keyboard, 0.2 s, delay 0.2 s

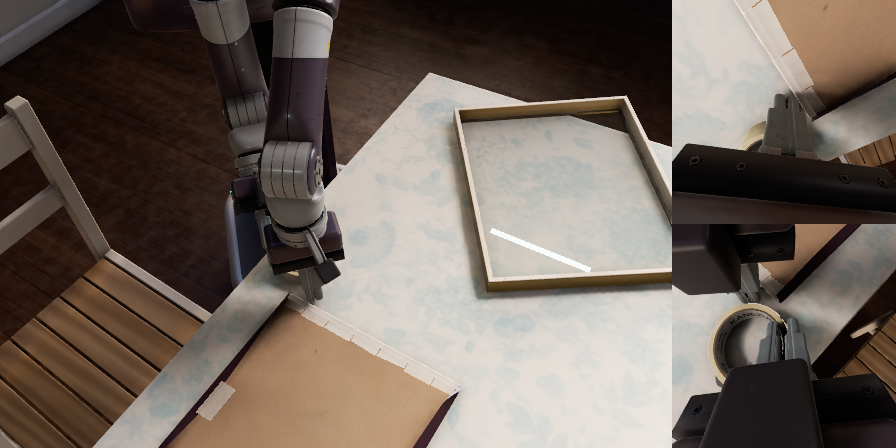R -147 726 577, 15 67 -72, -95 -10 -29, 9. L -96 734 525, 1 100 -5, -98 0 -22, 1. Camera 755, -7 75 66, 100 9 0

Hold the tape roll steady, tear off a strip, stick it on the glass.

R> x8 L> a10 r3 s8 k2 x1
